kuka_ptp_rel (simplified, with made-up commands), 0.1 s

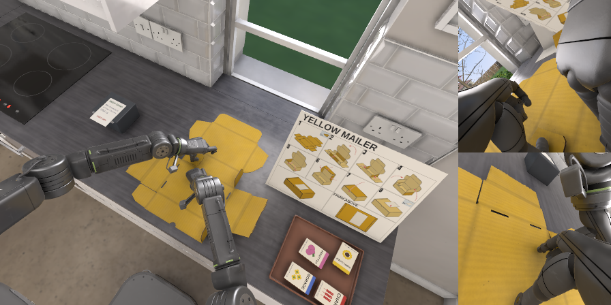R joints 41 16 -54 78 48 -56 -12, 547 11 9, 1 1 -100, 57 82 1, 63, tips 13 -12 101, 13 90 103, 5 37 63, -8 34 55, -18 33 50. L joints 54 18 -69 55 73 -24 -19, 663 34 18, 23 -20 -95, -71 64 -30, 32, tips 12 -8 91, 13 -69 91, 5 -37 63, -8 -34 56, -18 -33 50. Torso joints 850. Base. Camera 290 -220 844, 46 20 -87, 48 -88 5

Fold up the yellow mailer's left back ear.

R: GRIP(67.2)
R: SET_index({index_x -0.9, index_y 0.1, index_z -0.2})
L: GRIP(31.5)
